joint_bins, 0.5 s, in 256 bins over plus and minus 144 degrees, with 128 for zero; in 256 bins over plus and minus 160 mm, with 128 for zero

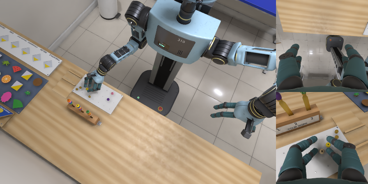R joints -18 -3 10 130 -11 -67 105, 444 -348 52, 65 -31 -70, -43 -90 0, 22, tips 19 -19 131, 19 19 131, -19 19 132, -19 -19 131. L joints 164 52 -137 89 128 -110 115, 404 342 456, 0 0 -100, 0 -100 0, 112, tips 19 66 131, 19 -66 131, -19 -66 131, -19 66 131. Torso joints 708. Base. Camera 716 68 1078, -36 -12 -93, -47 88 6

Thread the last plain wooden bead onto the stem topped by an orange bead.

128 128 128 128 128 129 128 51 128 128 128 128 128 128 128 128 128 128 128 128 128 128 128 128 128 128 128 255 128 128 128 128 128 128 128 128 128 128 128 128 128 128 128 128
